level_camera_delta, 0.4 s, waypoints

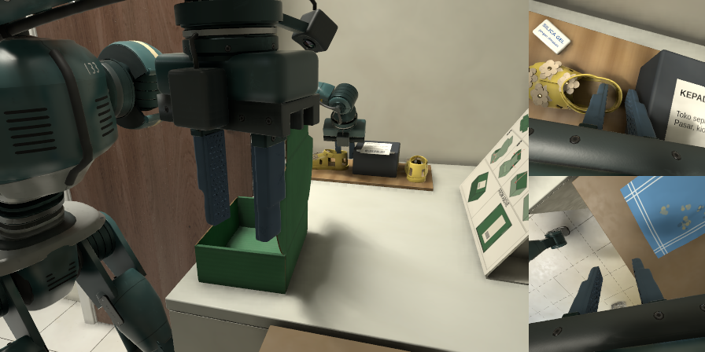R -22 129 277, 1 100 1, 81 0 -59, 40. L 228 326 1103, 15 84 51, 96 0 -29, 24. Base. Camera 382, -1 33 94, 100 3 0

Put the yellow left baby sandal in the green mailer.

L500500500500500500488 B500500500
